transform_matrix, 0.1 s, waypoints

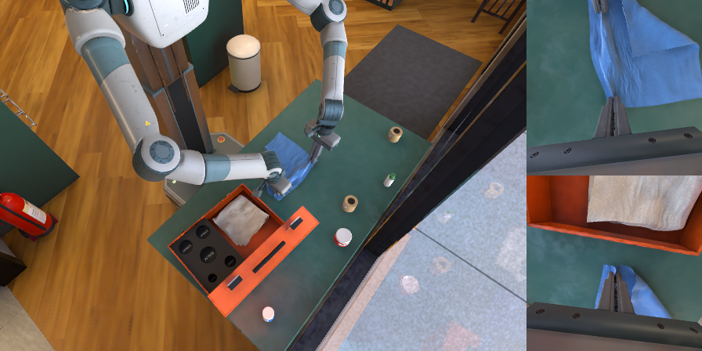R 599 -88 16, 2 20 -98, -100 7 0, 3. L 616 114 16, -1 -20 -98, -100 8 0, 3. Base. Camera 920 -534 1103, -33 37 -87, 76 65 -1
right matrix: -0.071 -0.997 0.015 0.599 -0.978 0.073 0.197 -0.088 -0.197 -0.001 -0.980 0.016; gripper: 0.003
left matrix: -0.077 -0.997 -0.011 0.616 -0.978 0.078 -0.195 0.114 0.195 -0.004 -0.981 0.016; gripper: 0.003
base: 0.000 0.000 0.000

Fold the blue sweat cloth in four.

right matrix: -0.071 -0.997 0.010 0.593 -0.980 0.072 0.188 -0.081 -0.188 0.004 -0.982 0.046; gripper: 0.006
left matrix: -0.075 -0.997 -0.015 0.602 -0.980 0.076 -0.185 0.115 0.186 0.001 -0.983 0.046; gripper: 0.006
